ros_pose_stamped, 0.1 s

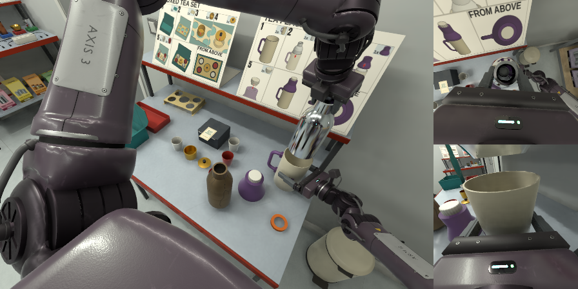R 621 110 92, 24 95 -20, 97 -25 0, 99. L 619 107 396, 46 -8 -88, -18 -98 0, 47. Base. Head 41 48. Camera 117 52 698, 50 44 -75, 66 -75 0
right_pose: {position: {x: 0.6206, y: 0.1100, z: 0.0921}, orientation: {x: -0.611, y: -0.476, z: -0.500, w: 0.387}}
right_gripper: {position: 0.0995}
left_pose: {position: {x: 0.6193, y: 0.1068, z: 0.3956}, orientation: {x: 0.966, y: -0.087, z: 0.242, w: 0.021}}
left_gripper: {position: 0.0475}
base: {forward: 0.0000, left: 0.0000, turn_left: 0.000}
head: {pan: 0.717, tilt: 0.837}

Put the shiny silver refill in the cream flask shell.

right_pose: {position: {x: 0.6207, y: 0.1098, z: 0.0891}, orientation: {x: -0.613, y: -0.477, z: -0.498, w: 0.386}}
right_gripper: {position: 0.0896}
left_pose: {position: {x: 0.6199, y: 0.1054, z: 0.3837}, orientation: {x: 0.963, y: -0.104, z: 0.245, w: 0.026}}
left_gripper: {position: 0.0415}
